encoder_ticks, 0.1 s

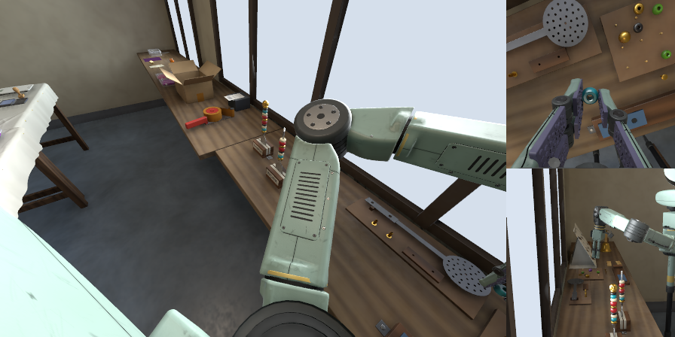R joints -19 109 72 116 71 91 129, 533 -305 959, 8 -10 -99, -77 -63 1, 19. Torso joints 601. Base. Camera 228 41 1336, 64 36 -68, 49 -87 0
1836,3291,2872,3369,2851,3088,3519,19,601,0,0,2048

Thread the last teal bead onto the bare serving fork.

1719,3298,2837,3393,2822,3108,3503,11,601,0,0,2048
